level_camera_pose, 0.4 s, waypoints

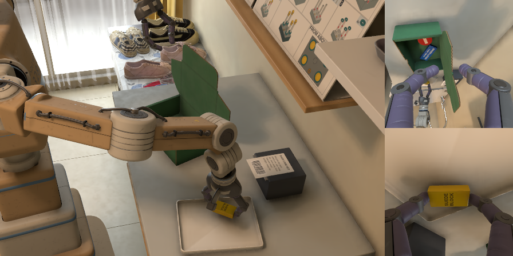R 110 991 848, 9 98 18, -88 -1 47, 55, tips 0 -36 146, 0 36 146. L -67 779 1333, 45 84 -31, 79 -20 58, 30, tips 0 24 146, 0 -23 147. Base. Camera 1873, 2 65 76, 100 -2 0
R528748462509598518412499547055t500500500i500500500 L483695583545584469579480558030t500500500i500500500 B500500500

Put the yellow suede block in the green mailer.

R526729466510598518413500549041t500511498i500485497 Li500500501
